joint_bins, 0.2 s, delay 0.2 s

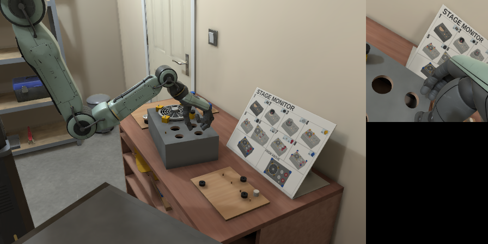R joints 15 8 111 -3 -82 5, 601 -130 165, 0 0 -100, 94 -34 0, 33, tips 19 30 149, 31 83 150, 8 83 150, -13 48 80. Torso joints 794. Base. Camera -69 -1046 747, 49 75 -45, 83 -56 -2

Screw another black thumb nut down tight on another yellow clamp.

156 130 117 162 126 77 75 128 128 128 128 128 128 128 128 128 128 128 128 128 128 128 128
